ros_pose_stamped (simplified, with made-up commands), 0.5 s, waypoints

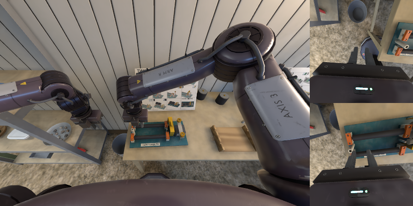R 398 92 121, 1 0 -100, 1 -100 0, 30. L 380 303 135, 0 -1 -100, 5 -100 1, 20. Base. Head 0 50. Camera 132 4 627, 64 0 -77, 0 -100 0
right_pose: {position: {x: 0.3977, y: 0.0921, z: 0.1215}, orientation: {x: 1.000, y: 0.004, z: 0.004, w: 0.001}}
right_gripper: {position: 0.0304}
left_pose: {position: {x: 0.3797, y: 0.3025, z: 0.1354}, orientation: {x: 1.000, y: 0.026, z: 0.001, w: 0.004}}
left_gripper: {position: 0.0199}
base: {forward: 0.0000, left: 0.0000, turn_left: 0.000}
head: {pan: 0.000, tilt: 0.871}

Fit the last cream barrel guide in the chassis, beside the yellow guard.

right_pose: {position: {x: 0.4215, y: -0.0980, z: 0.1250}, orientation: {x: 0.995, y: -0.097, z: 0.002, w: 0.002}}
left_pose: {position: {x: 0.3800, y: 0.3019, z: 0.1356}, orientation: {x: 1.000, y: 0.026, z: 0.001, w: 0.003}}
base: {forward: 0.0000, left: -0.0001, turn_left: 0.000}
head: {pan: 0.001, tilt: 0.872}
